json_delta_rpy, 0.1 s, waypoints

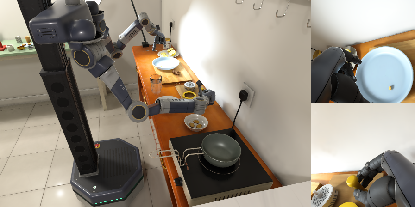R 641 -77 49, -3 92 -40, 100 3 1, 8, tips 16 33 124, 24 56 126, 7 55 125, -10 43 56, -22 41 51. L 484 376 176, 0 0 -100, -87 -49 0, 66, tips 15 9 124, 15 -102 125, 6 -43 74, -10 -40 66, -21 -39 59. Base. Camera 195 -991 688, 15 80 -58, 98 -20 -2

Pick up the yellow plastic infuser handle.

{"right": {"position": {"x": 0.0, "y": 0.2, "z": 0.1}, "grip": 0.00, "thumb": {"thumb_x": 1.0, "thumb_y": 7.0, "thumb_z": -2.0}, "index": {"index_x": -1.0, "index_y": -4.0, "index_z": -1.0}, "middle": {"middle_x": 0.0, "middle_y": -3.0, "middle_z": -1.0}, "ring": {"ring_x": -0.1, "ring_y": 0.2, "ring_z": -0.4}, "little": {"little_x": 0.6, "little_y": -0.9, "little_z": 0.8}}, "left": {"position": {"x": 0.1, "y": 0.6, "z": -0.6}, "grip": 0.68, "thumb": {"thumb_x": 0.3, "thumb_y": -0.4, "thumb_z": 0.0}, "index": {"index_x": -0.1, "index_y": -0.2, "index_z": -0.2}, "middle": {"middle_x": 0.0, "middle_y": -0.3, "middle_z": -0.2}, "ring": {"ring_x": -0.1, "ring_y": -0.1, "ring_z": 0.2}, "little": {"little_x": -0.1, "little_y": -0.4, "little_z": -0.1}}, "base": {"forward": 0.0, "left": 0.1, "turn_left": 0.0}}
